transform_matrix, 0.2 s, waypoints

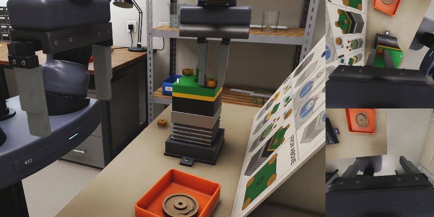R 450 -189 176, 0 0 -100, 9 -100 0, 110. L 544 48 163, 0 0 -100, -98 -20 0, 21. Camera 691 -430 301, -42 83 -37, 89 46 0
right matrix: 0.996 0.092 -0.005 0.450 0.092 -0.996 0.001 -0.189 -0.005 -0.001 -1.000 0.176; gripper: 0.110
left matrix: 0.197 -0.980 0.002 0.544 -0.980 -0.197 -0.002 0.048 0.002 -0.001 -1.000 0.163; gripper: 0.021

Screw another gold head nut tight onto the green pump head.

right matrix: 0.996 0.093 -0.004 0.450 0.093 -0.996 0.000 -0.189 -0.004 -0.001 -1.000 0.177
left matrix: -0.286 -0.958 0.000 0.544 -0.958 0.286 -0.002 0.046 0.002 0.000 -1.000 0.164; gripper: 0.000
